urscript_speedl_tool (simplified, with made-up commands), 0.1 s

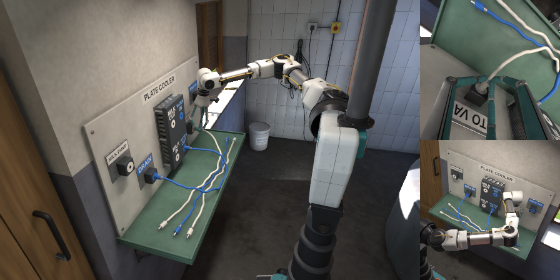R -87 649 1229, -17 99 2, -20 -2 -98, 3, tips 0 -12 198, 3 5 200, -1 6 195. Base. Camera 782, -2 50 86, 100 4 0

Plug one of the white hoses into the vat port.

speedl(in_tool([0.002, 0.002, -0.003, 0.00, 0.00, 0.00]), a=5)
rq_move(149)
set_thumb([0.000, 0.000, 0.000])
set_index([0.000, 0.000, 0.000])
set_middle([0.000, 0.000, 0.000])
set_base([0.000, 0.000, 0.00])
